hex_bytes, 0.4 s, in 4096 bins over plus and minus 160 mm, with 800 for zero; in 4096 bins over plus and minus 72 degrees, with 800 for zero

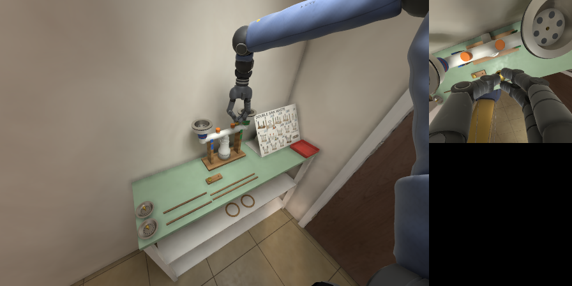R 125 376 691, -1 100 0, 99 1 12, 0, tips 0 -11 176, 15 10 178, -15 10 178. Base. Head -8 38. Camera 716, 0 62 78, 100 0 0

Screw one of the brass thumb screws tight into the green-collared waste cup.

A85A665F780080B623FFF800800800800800800800800800800800800800800
